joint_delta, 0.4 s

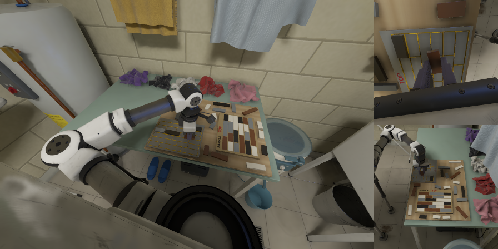R joints -85 92 81 131 83 96 28, 577 121 847, 0 1 -100, -96 -26 0, 22. Torso joints 532. Base. Camera 244 24 1321, 62 20 -76, 31 -95 0

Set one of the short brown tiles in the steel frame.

R498491502561496498547478 B500500500
